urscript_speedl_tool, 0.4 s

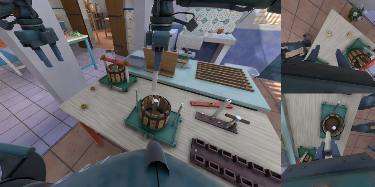R 63 171 342, 1 100 -1, -12 -1 -99, 19. L -386 181 406, -1 100 -2, 13 2 99, 53. Base. Head 7 43. Camera 508, 0 68 73, 100 0 0

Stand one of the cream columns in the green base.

speedl(in_tool([-0.131, 0.003, -0.044, 0.00, 0.00, 0.00]), a=5) # right
rq_move(255) # right
speedl(in_tool([0.000, 0.000, 0.000, 0.00, 0.00, 0.00]), a=5) # left
rq_move(132) # left
set_base([0.000, 0.000, 0.000])
set_head([0.00, 0.00])
